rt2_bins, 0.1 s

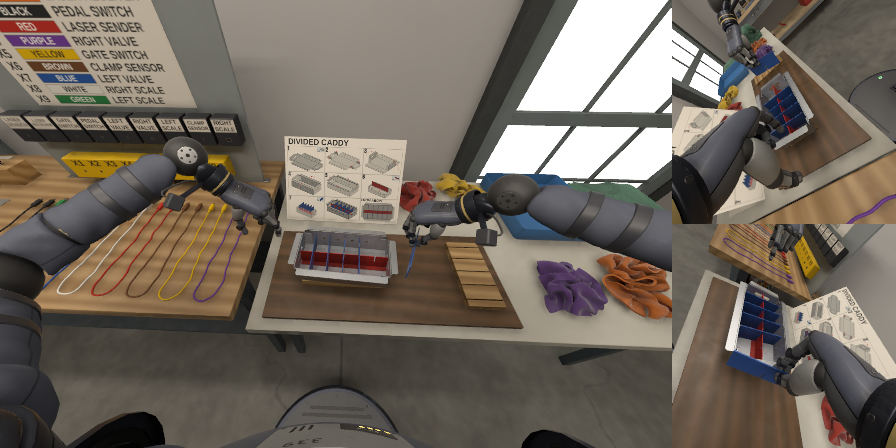R 485 -187 948, 3 6 -100, 47 88 6, 0, tips 15 40 124, 24 51 126, 7 53 124, -10 43 56, -22 42 51. L 489 202 965, 0 1 -100, 4 100 1, 47, tips 15 -4 124, 15 -89 125, 7 -44 75, -10 -40 66, -21 -39 60. Base. Camera 130 3 1392, 68 2 -74, 3 -100 0

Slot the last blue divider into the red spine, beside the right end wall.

0 133 140 128 129 127 142 254 128 128 128 128 128 128 128 128 128 128 128 128 128 128 128 128 128 128 128 128 128 129 128 128 128 128 128 128 128 128 128 128 128 128 128 128 128 128 128 128
